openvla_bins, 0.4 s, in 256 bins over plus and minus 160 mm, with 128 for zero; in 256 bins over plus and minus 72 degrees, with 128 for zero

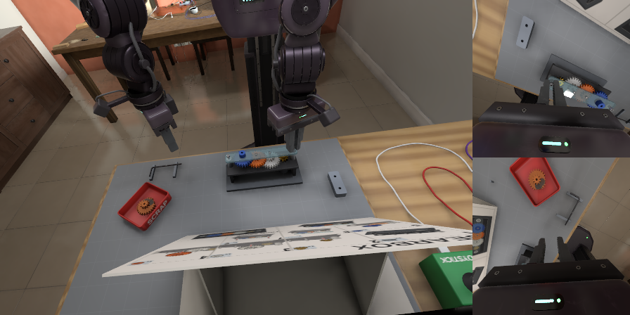R -161 -37 562, 14 65 75, -53 -59 61, 24. L 137 -30 552, 13 65 75, -92 37 -16, 7. Base. Camera 523, -14 -65 -74

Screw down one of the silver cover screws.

128 128 128 128 128 128 55 128 128 128 130 137 138 0 128 128 128
